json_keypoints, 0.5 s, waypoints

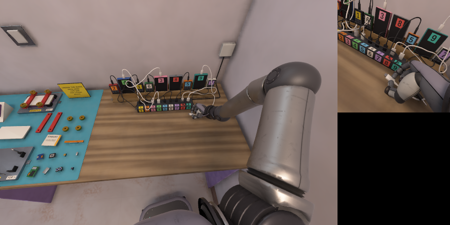R 515 -255 873, 13 47 -88, 98 -18 5, 1, tips 15 29 90, 15 48 91, 5 37 53, -8 36 47. Base. Head -15 53. Camera 122 -21 1485, 58 -15 -80, -26 -97 0
{"arm": {"points": [500.0, -310.4, 978.5, 504.9, -252.6, 872.9, 525.8, -256.4, 873.9], "thumb": [15.4, 28.6, 89.7], "index": [15.5, 47.5, 91.3], "middle": [5.5, 37.4, 53.4], "ring": [-8.4, 35.6, 47.4]}, "base": [0.0, 0.0, 0.000], "head": [-0.259, 0.929]}

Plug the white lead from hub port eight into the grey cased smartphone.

{"arm": {"points": [460.5, -299.0, 1031.2, 466.0, -246.8, 922.8, 486.3, -248.5, 925.0], "thumb": [16.4, 40.6, 83.7], "index": [17.5, 36.6, 84.3], "ring": [-8.4, 36.6, 46.4]}, "base": [0.0, -0.2, -0.001]}
